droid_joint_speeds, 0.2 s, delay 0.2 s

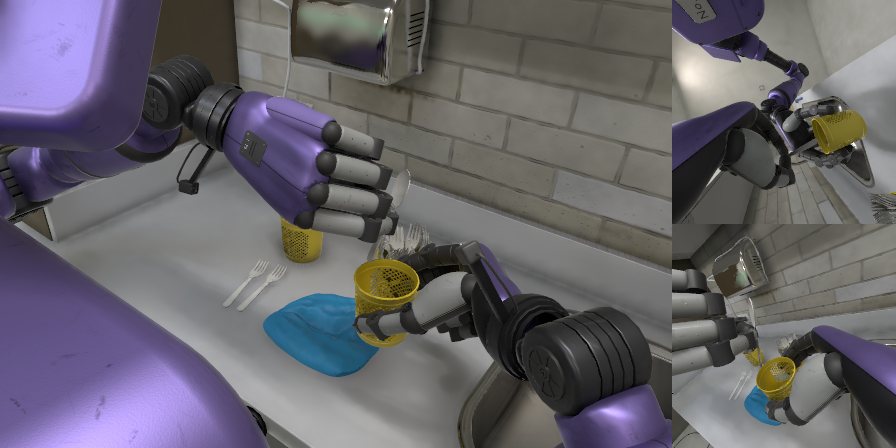R joints 33 31 -29 134 52 -68 72, 600 -18 1018, -12 81 -57, 99 15 0, 80, tips 26 28 218, 41 133 219, 11 134 219, -17 75 98, -39 73 88. L joints 61 42 -46 133 80 -47 -71, 618 -4 1158, 73 -57 -37, 60 80 -4, 0, tips 30 -71 195, 32 -96 197, 11 -77 118, -18 -72 105, -38 -71 95. Torso joints 414. Camera 53 -335 1537, 68 51 -53, 61 -79 2

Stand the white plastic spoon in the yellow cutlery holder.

[0.01, -0.01, 0.00, 0.01, -0.04, -0.04, 0.05, 0.61, 0.000, 0.000, 0.000, 0.000, 0.000, 0.000, 0.000, 0.000, 0.000, 0.000, 0.000, 0.000, 0.000, 0.000, 0.000, 0.00, -0.03, -0.01, -0.03, 0.07, 0.00, -0.09, 1.00, 0.000, 0.000, 0.000, 0.000, 0.000, 0.000, 0.000, 0.000, 0.000, 0.000, 0.000, 0.000, 0.000, 0.000, 0.000, 0.000]
